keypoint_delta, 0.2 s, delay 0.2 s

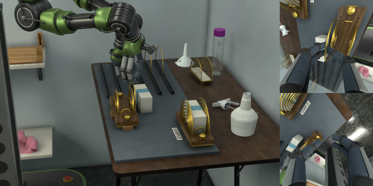R -18 626 1457, 0 100 0, -50 0 -86, 28, tips 0 -23 145, 12 22 146, -12 22 146. L -26 726 1659, 33 94 7, -93 34 -17, 0, tips 0 5 145, 12 -5 146, -12 -5 146. Base. Camera 888, 0 43 90, 100 -1 0

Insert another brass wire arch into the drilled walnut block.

R500500500t500499500i500500500m500501500 L500507500500500498500500498t500498499i500502499m500501499 B500500500
